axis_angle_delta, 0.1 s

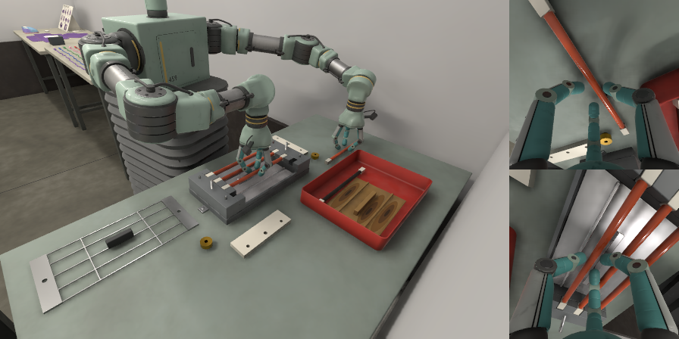R 454 -63 59, 2 0 -100, -98 21 -2, 23, tips 0 -22 146, 16 10 146, -15 10 146. L 616 315 23, 0 0 -100, 98 -20 0, 33, tips 0 24 147, 22 -13 147, -21 -13 146. Base. Camera 809 -618 525, -44 69 -58, 83 56 3

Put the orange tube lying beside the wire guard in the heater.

right position: 0.0 0.0 0.0; gripper: 3.5; thumb: 0.0 -0.3 0.0; index: 0.6 0.3 0.1; middle: -0.7 0.4 0.1
left position: 0.0 0.0 -0.9; rotation: 0.10 -0.97 -0.23 0.1; gripper: 3.4; thumb: 0.0 0.1 0.0; index: 0.0 0.0 0.0; middle: 0.0 0.0 0.0
base: 0.0 0.0 0.0
